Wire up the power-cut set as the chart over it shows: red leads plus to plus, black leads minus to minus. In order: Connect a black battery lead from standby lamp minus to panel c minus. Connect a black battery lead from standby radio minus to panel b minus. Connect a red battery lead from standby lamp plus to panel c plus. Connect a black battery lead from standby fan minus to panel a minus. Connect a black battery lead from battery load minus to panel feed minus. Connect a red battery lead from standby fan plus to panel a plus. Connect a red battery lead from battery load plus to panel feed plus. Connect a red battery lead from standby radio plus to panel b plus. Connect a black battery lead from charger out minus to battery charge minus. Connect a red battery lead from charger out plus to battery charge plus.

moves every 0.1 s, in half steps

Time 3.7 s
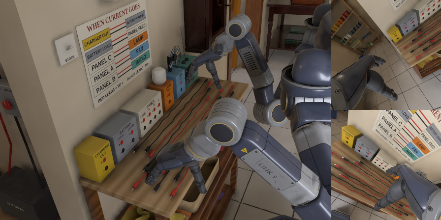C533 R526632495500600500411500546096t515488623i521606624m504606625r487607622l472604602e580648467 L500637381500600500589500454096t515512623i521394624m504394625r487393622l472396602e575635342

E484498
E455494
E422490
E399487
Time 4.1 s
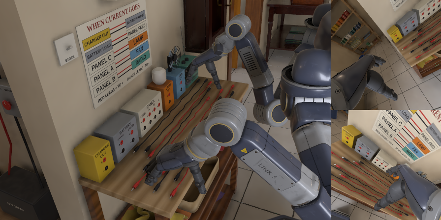C533 R526632495500600500411500546096t515488623i521606624m504606625r487607622l472604602e580648467 L500637381500600500589500454096t515512623i521394624m504394625r487393622l472396602e575636342

E395487
E412489
E444493
hold
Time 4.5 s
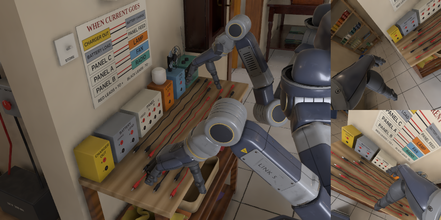C533 R526632495500600500411500546096t515488623i521606624m504606625r487607622l472604602e580648467 L500637381500600500589500454096t515512623i521394624m504394625r487393622l472396602e575636342

hold
hold
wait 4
Li499500500m500507500r500502500
Li497500500m500533494r500520501l501508504
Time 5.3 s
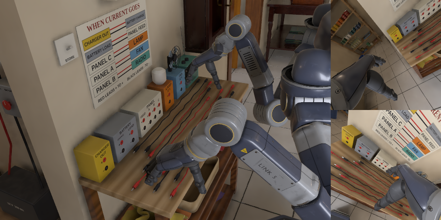C533 R526632495500600500411500546096t515488623i521606624m504606625r487607622l472604602e580648467 L500637381500600500589500454096t515512623i521394624m504395625r487394622l472396602e575636342

Li495500500m501555473r501551487l503537506
Li495500500m502551457r502562458l507561486
Lm502528461r502542447l506553460
Lr502515462l505527456
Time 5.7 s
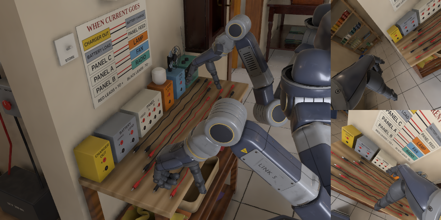C533 R526632495500600500411500546096t515488623i521606624m504606625r487607622l472604602e580648467 L500637381500600500589500454072t515512623i515395624m506455585r489459584l478457590e575636342

Lm500503492l501504474
Lm500500494l500500491
Lr500500498
Lr500500498l500500498
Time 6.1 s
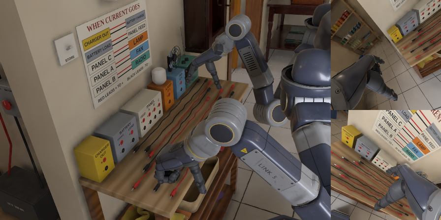C533 R526632495500600500411500546096t515488623i521606624m504606625r487607622l472604602e580648467 L500637381500600500589500454072t515512623i515395624m506456575r490460569l479462563e575636342

L503502501r500500498l500500498
L504508500504498498500r500500498
L505516502506496495500l500500498
L508526503508494494500
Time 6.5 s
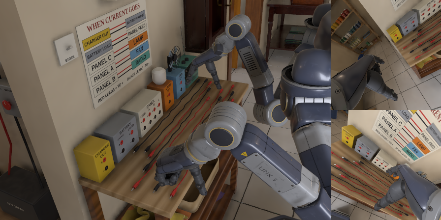C533 R526632495500600500411500546096t515488623i521606624m504606625r487607622l472604602e580648467 L500639381502600502589499455072t515512623i515395624m506456574r490460566l479461561e576637343

L508536503511492492500e523518509
L511542503513490491500e528520510
L514550509516488487500e528526515
L515558512519488485500e529532521
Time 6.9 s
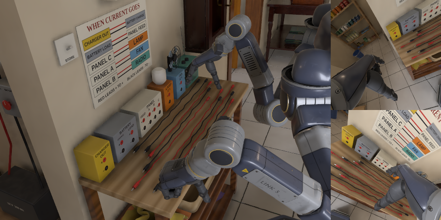C533 R526632495500600500411500546096t515488623i521606624m504606625r487607622l472604602e580648467 L502649383509599513592496461072t515512623i515395624m506456574r490460566l479461560e581642346

L516564518522486486500e534536525
L518568526524484485500e536540531
L520570534526484484500e535542536
L521572543529484482500e536544542
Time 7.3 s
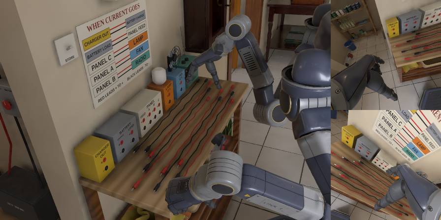C533 R526632495500600500411500546096t515488623i521606624m504606625r487607622l472604602e580648467 L506662388517594529595492470072t515512623i515395624m506456574r490460566l479461560e589651352

L520572555532484483500e535544549
L518566565535484484500e533546555
L516560578535484484500e530546561
L512552591537484485500e524544567
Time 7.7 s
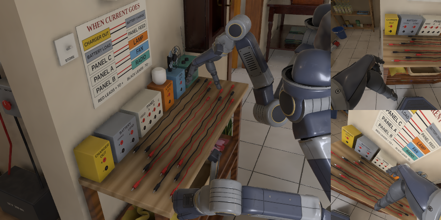C533 R526632495500600500411500546096t515488623i521606624m504606625r487607622l472604602e580648467 L510678404524578557597485480072t515512623i515395624m506456574r490460566l479461560e596661365

L505538604538484487500
L496524613539486489500
L488508619541488492500e502540580
L479490624540488495500e493538585
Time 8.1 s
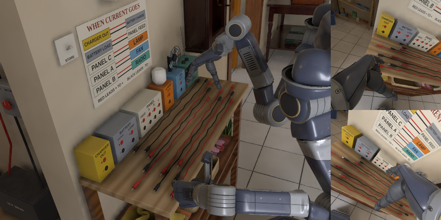C533 R526632495500600500411500546096t515488623i521606624m504606625r487607622l472604602e580648467 L509683429523555581597482485072t515512623i515395624m506456574r490460566l479461560e598670381

L471470626539490497500e482534586
L466454624538494500500e472528585
L464442621534496505500e465522579
L467438614524500508500e457516572
